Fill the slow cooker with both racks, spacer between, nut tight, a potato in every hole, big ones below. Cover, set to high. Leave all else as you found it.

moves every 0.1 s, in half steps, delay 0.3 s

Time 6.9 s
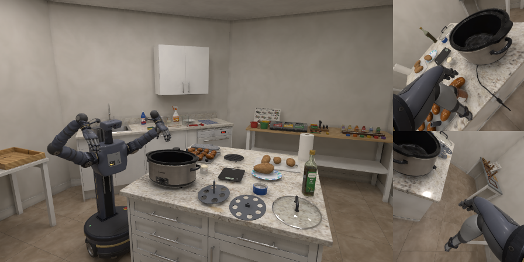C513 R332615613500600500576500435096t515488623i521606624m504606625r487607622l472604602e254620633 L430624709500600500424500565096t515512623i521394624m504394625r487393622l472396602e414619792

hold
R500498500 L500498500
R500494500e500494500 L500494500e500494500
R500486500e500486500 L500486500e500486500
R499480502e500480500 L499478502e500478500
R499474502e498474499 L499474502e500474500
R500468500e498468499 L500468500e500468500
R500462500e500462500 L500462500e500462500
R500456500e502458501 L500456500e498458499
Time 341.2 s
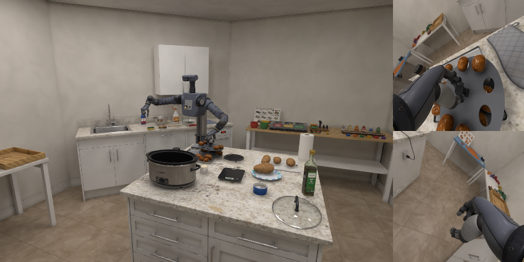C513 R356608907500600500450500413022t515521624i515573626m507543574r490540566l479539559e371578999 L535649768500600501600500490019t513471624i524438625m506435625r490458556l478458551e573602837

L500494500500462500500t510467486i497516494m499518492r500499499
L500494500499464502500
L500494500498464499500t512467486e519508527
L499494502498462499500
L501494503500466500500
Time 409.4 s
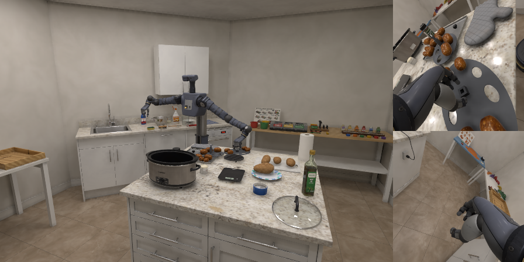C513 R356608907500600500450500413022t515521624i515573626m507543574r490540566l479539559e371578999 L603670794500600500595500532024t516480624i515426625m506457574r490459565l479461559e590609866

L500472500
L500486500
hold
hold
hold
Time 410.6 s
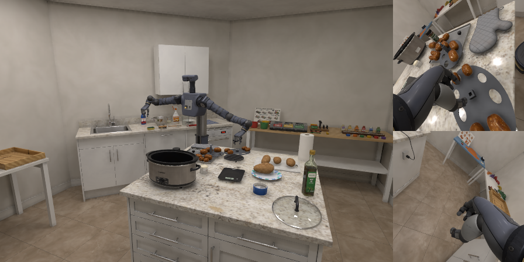C513 R356608907500600500450500413022t515521624i515573626m507543574r490540566l479539559e371578999 L603658794500600500595500532024t516480624i515426625m506456574r490459566l479461560e594605868

Lt499519502i502480502m498486535
Lt500527500i506474499m497457548
Lt501525497i505480498m499443540
Li506487497m502456518
Lm503476501
Lm502488499
Lt500501500i501499500
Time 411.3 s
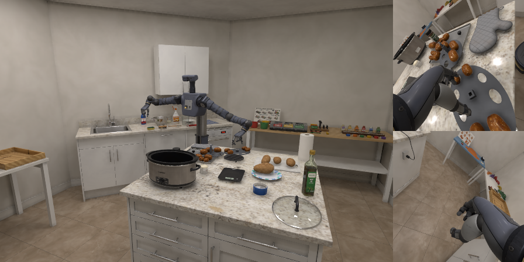C513 R356608907500600500450500413022t515521624i515573626m507543574r490540566l479539559e371578999 L603658794500600500595500532088t515508624i520398625m504411626r490459566l479461560e594605868

hold
Lm500499500
hold
L500490500
L498470499500498500500
L490446497500488500500
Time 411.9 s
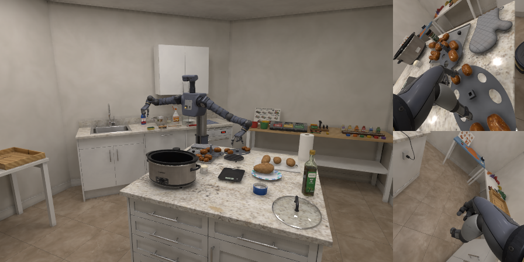C513 R356608907500600500450500413022t515521624i515573626m507543574r490540566l479539559e371578999 L603658794500600500595500532096t515513623i523395625m507393625r490459566l479461560e594605868

L479426492500470500500
L460428486500456500500t500497501i500502501m500502500
L433448475500450500500t500490503i500505502m500505501r500500498l500500498
L416470465500448500500t500495501i500504500m500505500r500501500l500500499
L405488461499450502500t500490502i500505501m500506500r500500499
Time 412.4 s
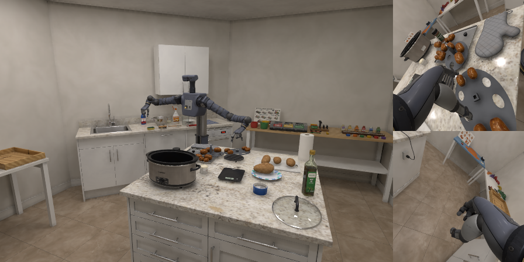C513 R356608907500600500450500413022t515521624i515573626m507543574r490540566l479539559e371578999 L600647793500600500591500542096t515512623i523395625m507394625r490459566l479461560e595605872

L403498460499452502500t500499499i500499499m500502499r500500501l500500501
L403500460499454502500i501498499m500503500
L402500462499454502500t499499499i501496498m500505500
L402500462499454502500i501496498l501500500
L404500463499454502500t500494500i500503498m500505500
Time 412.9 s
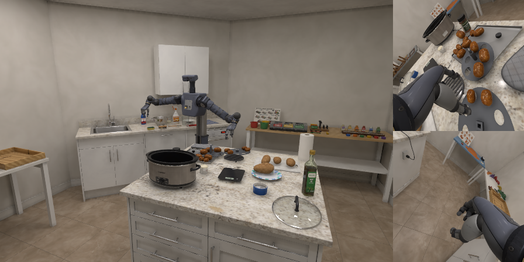C513 R356608907500600500450500413022t515521624i515573626m507543574r490540566l479539559e371578999 L578639784501600500562500579085t516502625i523405627m506400625r490460566l478461559e592612877

L402500462499454502500t500496500m500504500
L402500462500452500500t500495500i500493498m500505500e473494436
L403498460500452500500t500498500m500501500
L405502461499452502500t500489500i500502500m500505500r500500499l500500499
L406510462499452502500t500496500i500503500m500503500r500501500l500500501
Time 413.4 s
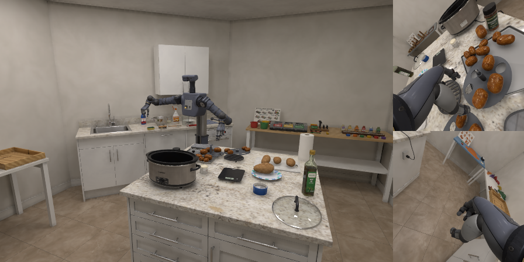C513 R356608907500600500450500413022t515521624i515573626m507543574r490540566l479539559e371578999 L551640774500600500523500597076t515499624i523408627m506406625r490460566l479461559e587615868

L415526467500452500500t500495500i500510499m500505500r500501500l500500501
L433550473500454500500i500509499m500504500r500500501l500500501
L451558481499464502500i500510499
L473550491499476502500t500491500i500500501m500505500r500499499l500500499
L489532498500486500500t501483499i500503501m500509499r500500497l501500497
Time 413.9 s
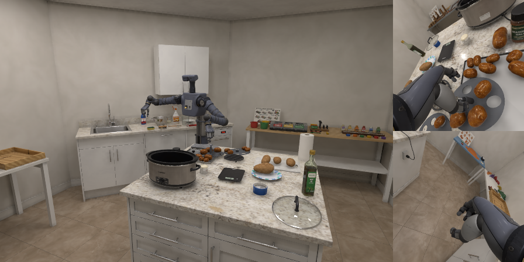C513 R356608907500600500450500413022t515521624i515573626m507543574r490540566l479539559e371578999 L526642764501600500478500597068t515492624i524405626m506412625r490460566l479461560e572614847

L497514501t500501500i500502500m500501500r500500499l500500499
Lm500497500r500500501
hold
Ll500500501
L500510500
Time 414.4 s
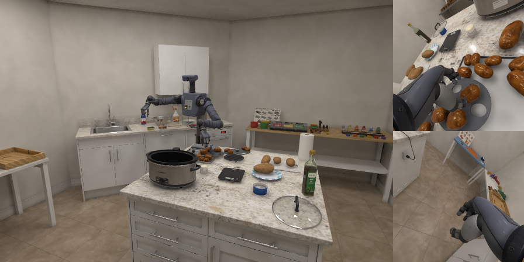C513 R356608907500600500450500413022t515521624i515573626m507543574r490540566l479539559e371578999 L519653761500600500458500591047t516480624i523415626m506421625r490460564l479461558e561619843

L500528500499498502500
L500546500499496502500
L500554500
L498552499500498500500
L498544499
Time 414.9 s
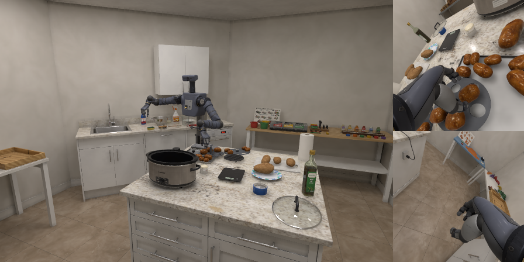C513 R356608907500600500450500413022t515521624i515573626m507543574r490540566l479539559e371578999 L519656761500600500457500590060t515490624i523416625m506415625r490460566l478461560e561621844

L500528500
L502512501
hold
hold
Lt500491500i500509500m500508500
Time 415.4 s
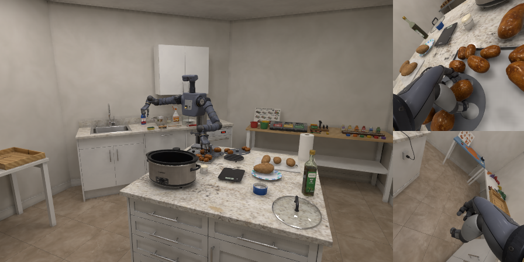C513 R356608907500600500450500413022t515521624i515573626m507543574r490540566l479539559e371578999 L519668760500600500456500590060t515490624i523416625m506415625r490460566l478461560e558624847

Lt500488500i500512500m500512500
Lt500488500i500512500m500512500
Lt500502500i500512500m500512500
Lt500498500i500501500m500501500
Lt501489498i500502499m500502498r500500498l501500498
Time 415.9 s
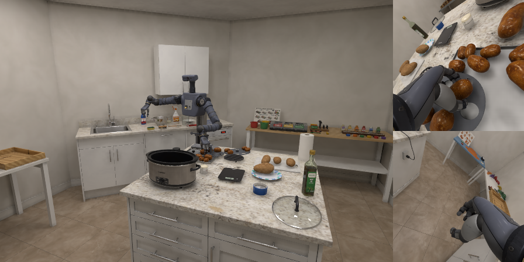C513 R356608907500600500450500413022t515521624i515573626m507543574r490540566l479539559e371578999 L519668761500600500456500590044t515483625i524424625m506423625r490460566l478461560e558624847

Lt501478496i499501499m500502498r500500497
Lt501480496i499505499m500506498l501500497
L500492500t501482497i499510499m499510498r500500497l501500497
L500480500t501484497i499511498r500500497
L500466500l501500498
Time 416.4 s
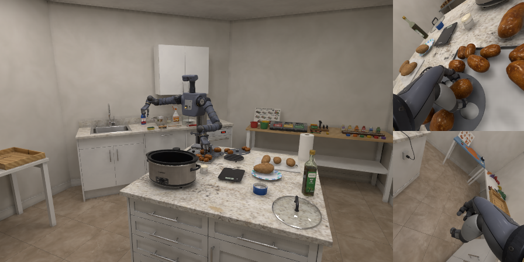C513 R356608907500600500450500413022t515521624i515573626m507543574r490540566l479539559e371578999 L519668761500600500456500590042t515481624i524425625m507424625r490460564l479461558e558624847

L500456500t501483497r500500497l500500498e510484487
L500454500
L500464500r500500497l500500498
L500478500
hold
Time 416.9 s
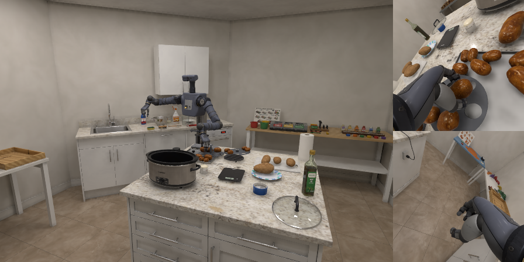C513 R356608907500600500450500413022t515521624i515573626m507543574r490540566l479539559e371578999 L519661760500600499456500590041t515482624i523426625m506425625r491460560l479461554e560622845

L502498501i499508499r499499498l500499499
hold
hold
L499482502500502500500
L498462503t500482497i500509498r500498499l500499499
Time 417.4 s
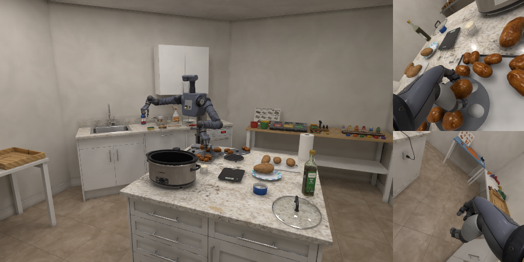C513 R356608907500600500450500413022t515521624i515573626m507543574r490540566l479539559e371578999 L519657760500600500456500590041t515482624i523426626m506425625r490460558l479460552e560621844

L497438505500504500500
L497426510500508500500
L490438533500524500500
L482468554501538498500
L486518548501532498500
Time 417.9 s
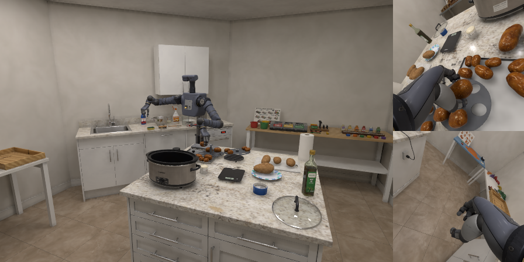C513 R356608907500600500450500413022t515521624i515573626m507543574r490540566l479539559e371578999 L518647761500600499458500591041t515482624i524427625m506425625r490458556l478459551e561619843

L493564528502520501500
L495588513502510501500e509522533
L497588505500506500500e504520525
L498572503e498518520
L501556503
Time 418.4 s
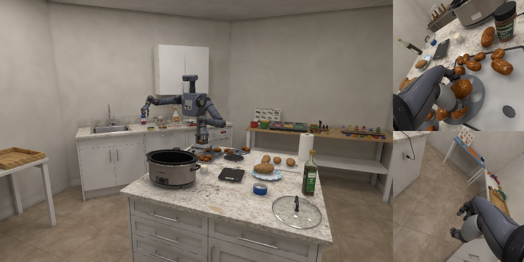C513 R356608908500600500450500413022t515521624i515573626m507543574r490540566l479539559e371578999 L515650771500600500481500598041t515482624i524427625m506425625r490458556l478459551e569619848

L501540503
L499530502t501486498i499506499m500506498l500499500
L500516500t500495500i500502500m500502500l500499500
L500506500t500501500i500499500m500499500l500501500
Lt500502500i500498500m500498500l500501500
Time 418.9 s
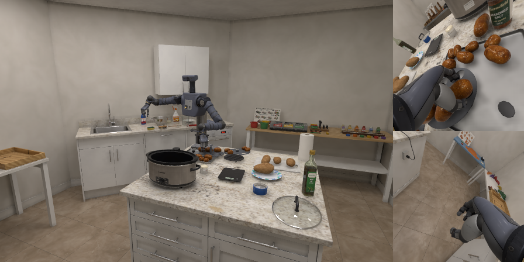C513 R356608907500600500450500413022t515521624i515573626m507543574r490540566l479539559e371578999 L515667772500600500483500599041t515482624i524427625m506425625r490458556l478459551e568623854

Lt500503500i500497500m500497500
Lt500504500i500496500m500496500
Li500495500m500496500r500501502l500500503
Lt501501500m500498500r500502506l501501503
L500496500i500498500r500501505l501501506
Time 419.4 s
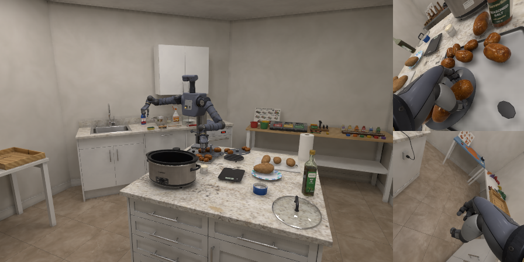C513 R356608907500600500450500413022t515521624i515573626m507543574r490540566l479539559e371578999 L515668772500600500483500599048t514486625i524423626m506422626r490457556l478459551e568624854

L500482500r500501503l501500504
L500462500r500500502l500500502
L500436500r500500502l500500502
L502416497500498500500r500500502
L505406487499490502500r500500502
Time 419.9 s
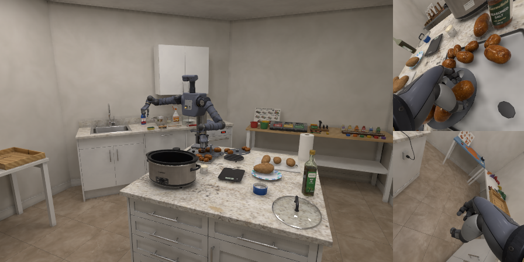C513 R356608907500600500450500413022t515521624i515573626m507543574r490540566l479539559e371578999 L515666772500600500483500598053t515487625i524419626m506419626r490459562l478460557e568624854

L509410473495478504500t500504500i500496500m500496500r500500502l501500501e489476463
L517432450492464507500m500495500r500500502
L528458428487452506500m500496500l500500501
L531482419484446507500t500507500i500493500m500493500
L530500416483444506500t500504500i500496500m500496500
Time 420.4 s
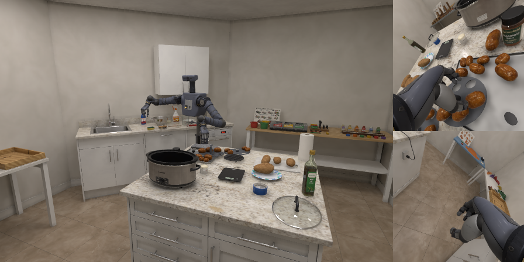C513 R356608907500600500450500413022t515521624i515573626m507543574r490540566l479539559e371578999 L516643767498600497471502596056t515489625i524418626m506418626r490459565l479460558e568618847

L529522418484446504500t500510500i500490500m500490500
L526540423484450504500t500504500i500496500m500496500
L521558440486460504500t500507500i500493500m500493500l501501500
L513570461490472501500
L508564479493482500500
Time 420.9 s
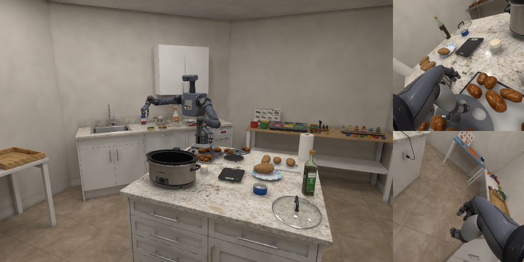C513 R356608907500600500450500413022t515521624i515573626m507543574r490540566l479539559e371578999 L525642745497598482428511569075t515498625i524408626m506408626r490459565l478460559e554618837

L503546490496492500500
L501524498497498498500
L500508500
hold
hold
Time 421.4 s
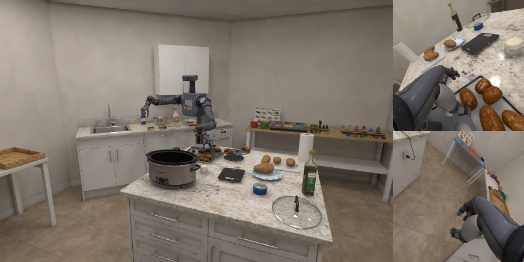C513 R356608907500600500450500413022t515521624i515573626m507543574r490540566l479539559e371578999 L528657736500597475416513553084t515503625i524403626m506403626r490459566l479461559e542620835

L500520500499496502500
L501540498499492502500e488502497
L501552498500492500500
L498554499500494500500
L497548501
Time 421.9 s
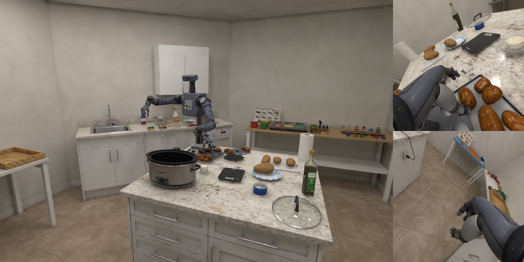C513 R356608907500600500450500413022t515521624i515573626m507543574r490540566l479539559e371578999 L528660736500597474415514551084t515503625i524403626m506403626r490459566l479461559e541620835

L500536500
L502518501
hold
L500500500
L500500500t500497500i500503500m500503500
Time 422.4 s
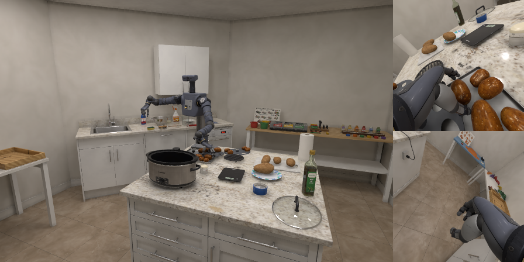C513 R356608907500600500450500413022t515521624i515573626m507543574r490540566l479539559e371578999 L528672736501597474413514548084t515503625i524403626m506403626r490459566l479461559e537621835

Lt500489500i500511500m500511500
hold
Lt500490500i500510500m500511500
Lt500503500m500500499
Lt500495500i499500500m500503499
Lt500487500i499502500m500505499r500500497l500499498
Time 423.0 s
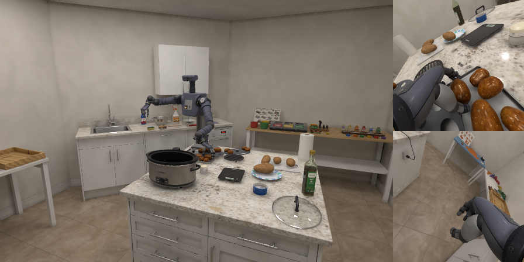C513 R356608907500600500450500413022t515521624i515573626m507543574r490540566l479539559e371578999 L528672736501597474413514548069t515495625i524412626m506411626r490459566l479461559e536621835

Lt501480499i499504500m500508499l501500497
L500498500i500506500r500500497
L500488500i500508500m500511499r500500497l501500497
L500474500t500483499r500500497
L502460501l500500498
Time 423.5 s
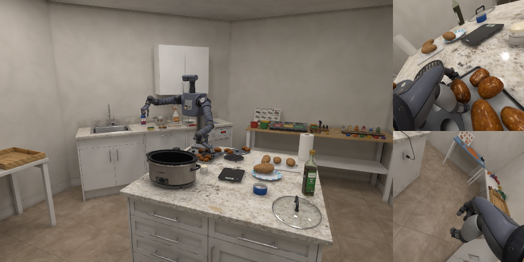C513 R356608907500600500450500413022t515521624i515573626m507543574r490540566l479539559e371578999 L528672736501597474413514548067t515494625i524414626m506411625r490459563l479461558e537621835

L501452503r500500497l500500498
L500458500
L500472500
L500486500r500499498l500499498
hold
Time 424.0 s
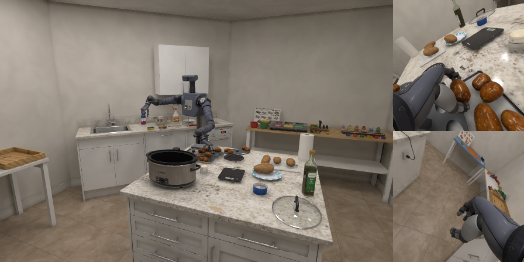C513 R356608907500600500450500413022t515521624i515573626m507543574r490540566l479539559e371578999 L528665736501597474413514548065t516493625i525415626m506411625r490460560l479461554e539621835

hold
L501478503502498501500t499483499r499499499l500499499
L502454504503496499500
L503428506503494499500
L506414513507490500500m501512499r500498499l500499500e510476483
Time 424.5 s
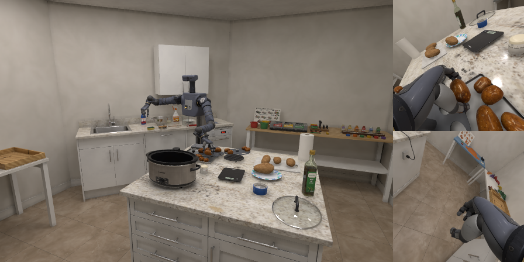C513 R356608907500600500450500413022t515521624i515573626m507543574r490540566l479539559e371578999 L528661736501597474413514548065t516493625i525415626m506411625r490459557l479460552e539620835

L520420533514478499500e506472478
L532444556523466500500
L537492563528460500500
L533540558526462499500
L522578538519474499500
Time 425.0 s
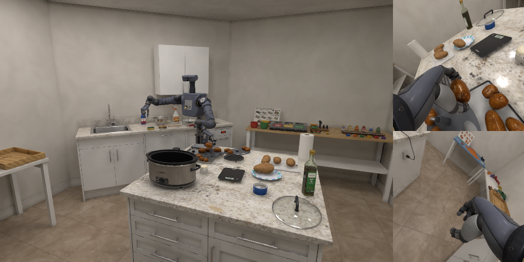C513 R356608907500600500450500413022t515521624i515573626m507543574r490540566l479539559e371578999 L530643740504598480409512540065t515493625i525415626m506411625r490457556l478458551e541615831

L511594518509488501500
L503586506504496500500
L502568504
L501550503
L499536502t501487500i498505500m500509499
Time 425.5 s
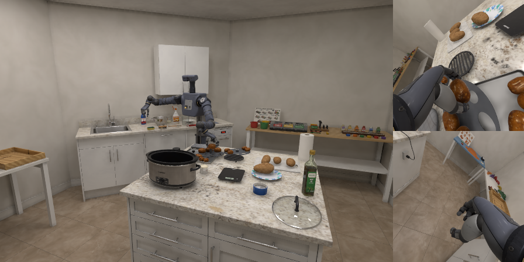C513 R356608907500600500450500413022t515521624i515573626m507543574r490540566l479539559e371578999 L537655753506600500401506516065t515493625i525415626m506411626r490457556l478458551e538618832

L499518502t500496500i499502500m500503500
Lt500501500i500499500m500499500
L500500500t500502500i501498500m500498500
Lt500503500i501496500m500496500
Lt500504500i500495500m500496500
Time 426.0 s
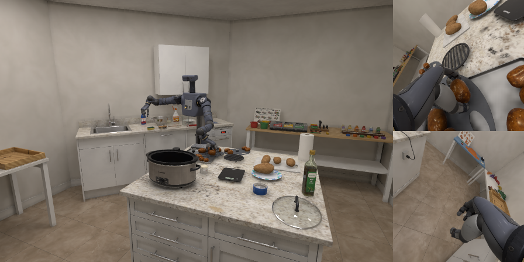C513 R356608907500600500450500413022t515521624i515573626m507543574r490540566l479539559e371578999 L537668753506600501401506515066t515494625i524415626m506411626r490457556l478458551e536620834

Lt500504500i499494500r500502504l501502502
Lm500499500r500501503l500501503
L500496500r500502507l501502506
L500480500r500501504l500501504
L500460500
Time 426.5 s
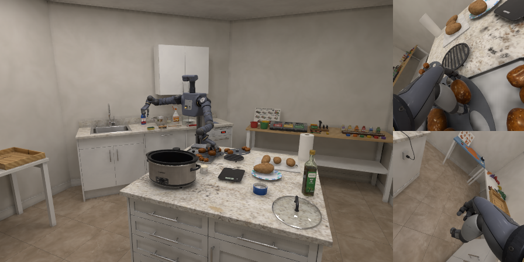C513 R356608907500600500450500413022t515521624i515573626m507543574r490540566l479539559e371578999 L537668753506600501401506515076t515499625i525409626m506406626r490457556l478459551e536620834

L500436500r500500502l500500502
L498416499500502500500r500500502
L490408494499518497500r500500502e528478488
L478412490498538496500t500501500i500498500r500501503l501500502e535482492
L469434486498550496500t500495501i500501500m500502500r500501501l501500501
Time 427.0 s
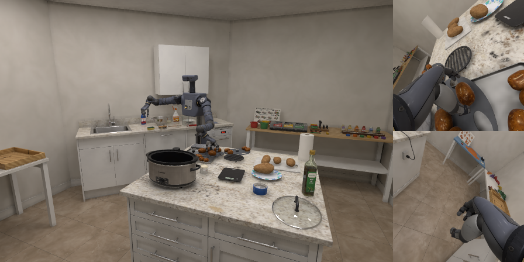C513 R356608907500600500450500413022t515521624i515573626m507543574r490540566l479539559e371578999 L537660753506600500401506516079t515500625i524407626m506406626r490459563l478461557e537619833

L462460485496556495500t500499500m500501500r500501501
L457482482494558494500t500496500i500501500m500502500
L456496479493558496500t500501499i500501499
L456500479495558497500t500498500i500501500m500503500
L455500481493558496500t500501500m500501500
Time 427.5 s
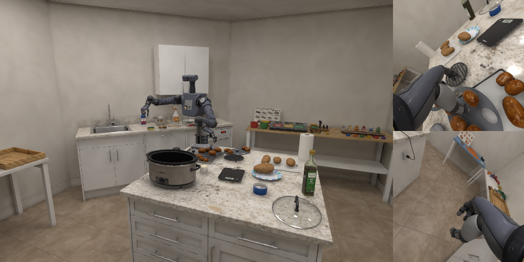C513 R356608907500600500450500413022t515521624i515573626m507543574r490540566l479539559e371578999 L531640750509599495413510548076t515498625i524407626m506407626r490460566l479461559e545615832

L455500481492560498500
L457504482494560499500i500499500e536492509
L460514481492558498500t500495500i500502500m500503500e534490508
L461530480492556498500t500499500i500501500m500500499
L466552483494552499500t500496500m500503499
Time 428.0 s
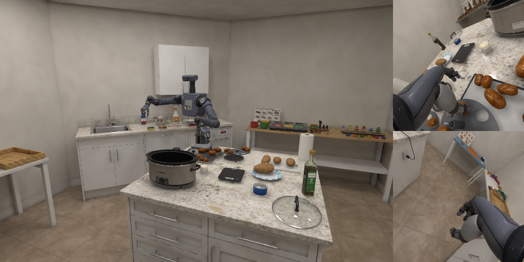C513 R356608907500600500450500413022t515521624i515573626m507543574r490540566l479539559e371578999 L518639744508599485453517586074t515498625i524408626m506409626r490460566l479461559e552616835

L473566487495544501500t500502500m500498500
L483562490496528502500
L491546495497516501500
L498524499
L500508500499502502500
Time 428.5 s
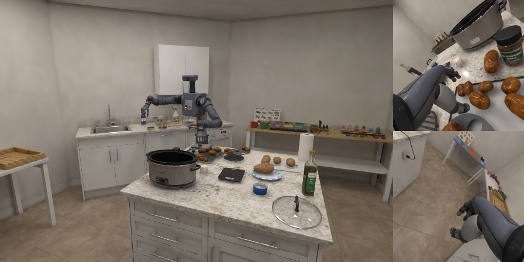C513 R356608907500600500450500413022t515521624i515573626m507543574r490540566l479539559e371578999 L508649739501597477500523597070t515495625i524409626m506411625r490460566l479461559e558615838

L500500500
hold
L500502500
L500518500
L500538500
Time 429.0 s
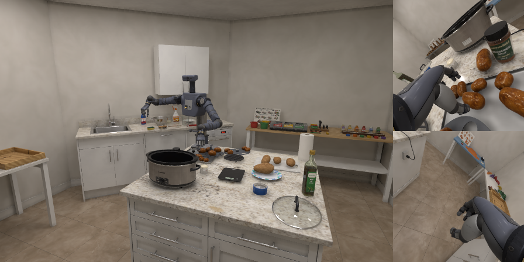C513 R356608907500600500450500413022t515521624i515573626m507543574r490540566l479539559e371578999 L507655739498597476507524597073t515497625i524409626m506409625r490460566l479461559e558617839

L500550500
L500554500500502500500
L500548500
L499538502
L499520502
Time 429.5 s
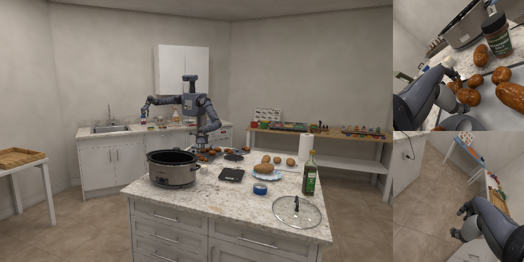C513 R356608907500600500450500413022t515521624i515573626m507543574r490540566l479539559e371578999 L507664739498597476507524597073t515497625i524409626m506409625r490460566l479461559e556619840

hold
hold
Lt500498500i500502500m500504500
Lt500490500i500510500m500512500
hold
Lt500490500i500510500m500512500
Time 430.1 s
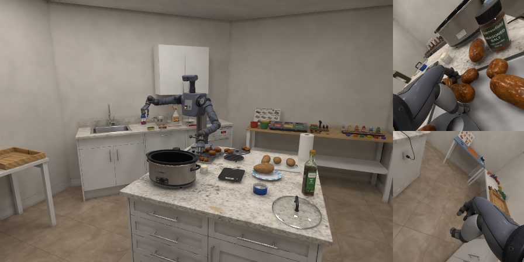C513 R356608907500600500450500413022t515521624i515573626m507543574r490540566l479539559e371578999 L506671739498597476508524597073t515497625i524409626m506409625r490460566l479461559e554621841

Lt500505500i500511500m500512500
Lt500499499i500500499m500501499
Lt501491499i499501499m500501499r500499498l500500498
Lt501479498i499505499m500505498r500500497
Lt501481498i499508499m500508498r500500497l500500497
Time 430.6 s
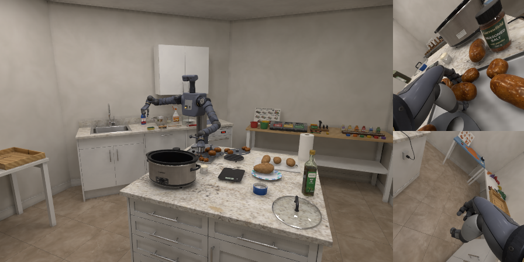C513 R356608907500600500450500413022t515521624i515573626m507543574r490540566l479539559e371578999 L507670739498597476508524597051t515491625i524424626m506425626r490460566l479461559e554621841

Lt500485498i500509499m500511498r500500497
Lt500485498i500509499m500512498r500500497l501499498
Lt500485497r500500497l501499498
Lt500483497r500500497l501499498
Lt500482496l500500498
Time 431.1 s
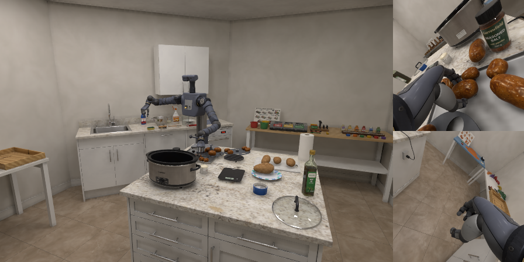C513 R356608907500600500450500413022t515521624i515573626m507543574r490540566l479539559e371578999 L507671739498597476508524597041t516482624i523425625m506425625r490460562l479460556e554621841

L500496500r500499497l500500498
L500484500t500488498i499505499m500508498l500500498
L500470500
L500460500r499499499l500499499
L502458501t500486498l500499499
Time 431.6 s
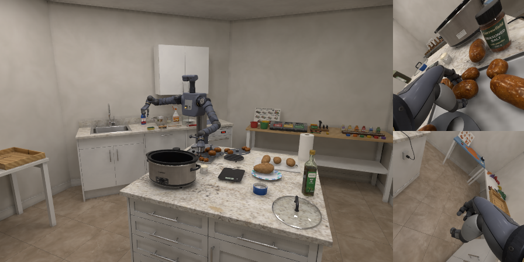C513 R356608907500600500450500413022t515521624i515573626m507543574r490540566l479539559e371578999 L506670739498597476508524597041t516482624i524426625m506426625r490460558l479460553e554621841

L502462501t500484497i500507499m500509497r499499499
L499472502t500482497m500510497r500499499
Lt501481496i499508499r500498499
L500494500
hold
